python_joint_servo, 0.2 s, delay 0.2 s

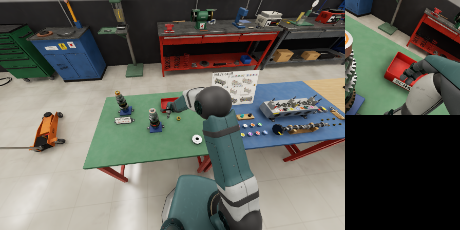R joints -37 43 100 -3 23, 545 404 142, -8 23 -97, 94 33 0, 69, tips 15 6 125, 21 90 126, 4 90 125. Torso joints 696. Base. Camera 12 196 842, 59 19 -79, 30 -95 0
arm.servo_j([-0.651, 0.755, 1.745, -0.046, 0.394])
arm.gripper.move(0.069)
arm.move_thumb(0.015, 0.006, 0.125)
arm.move_index(0.021, 0.090, 0.126)
arm.move_middle(0.004, 0.090, 0.125)
torso.move(0.696)
base.move(0.000, 0.000, 0.000)

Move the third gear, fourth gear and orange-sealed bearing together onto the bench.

arm.servo_j([-0.759, 0.630, 1.778, 0.026, 0.503])
arm.gripper.move(0.072)
arm.move_thumb(0.015, 0.003, 0.125)
arm.move_index(0.021, 0.091, 0.126)
arm.move_middle(0.004, 0.091, 0.125)
